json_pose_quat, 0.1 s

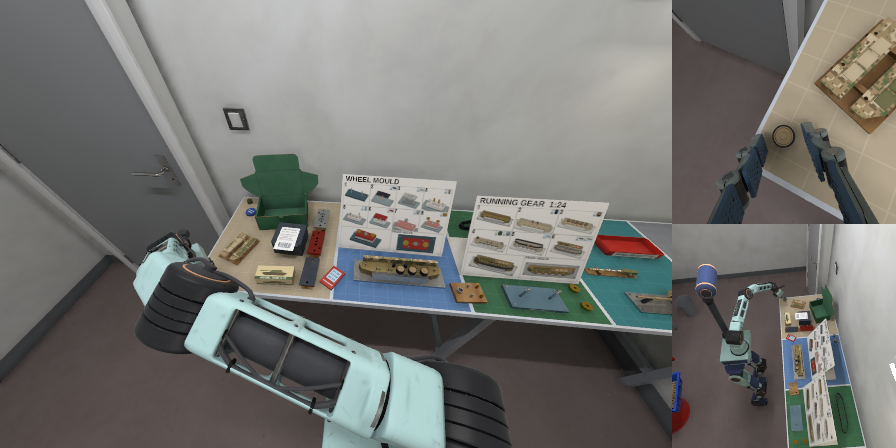R 395 667 49, 33 27 -90, 65 -76 1, 45. Base. Head 6 46. Camera 0 143 746, 69 7 -72, 10 -100 0
{"arm": {"position": [0.395, 0.667, 0.049], "rotation": [0.072, -0.915, -0.337, -0.209], "gripper": 0.045}, "base": [0.000, 0.000, 0.000], "head": [0.099, 0.800]}

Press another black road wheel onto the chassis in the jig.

{"arm": {"position": [0.394, 0.668, 0.031], "rotation": [0.073, -0.915, -0.337, -0.210]}}
